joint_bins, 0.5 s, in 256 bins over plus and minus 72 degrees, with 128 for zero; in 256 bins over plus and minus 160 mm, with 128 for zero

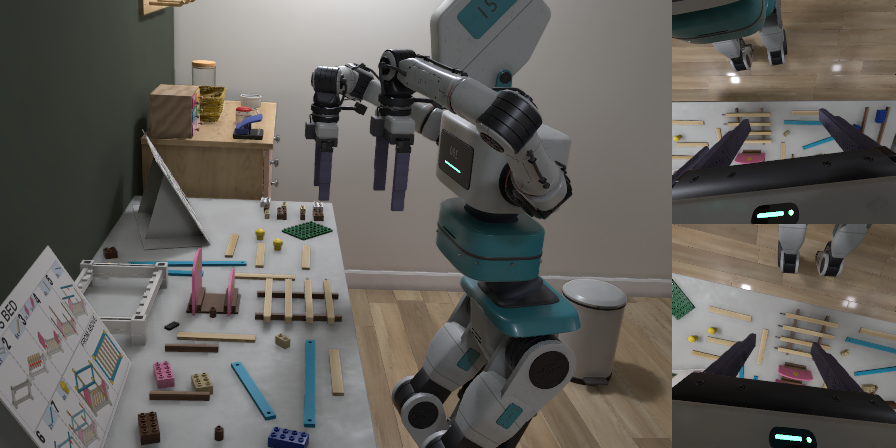R joints 114 34 -93 102 -69 97 -108, 422 -134 272, 0 -1 -100, 7 100 -1, 103. L joints 134 40 -98 111 129 -97 71, 341 151 345, 0 0 -100, 0 100 0, 128. Torso joints 316. Base. Camera 753 1520 772, -21 -92 -33, -98 20 6

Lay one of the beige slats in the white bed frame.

125 136 119 136 120 126 158 74 128 128 128 128 128 128 128 255 128 128 128 128
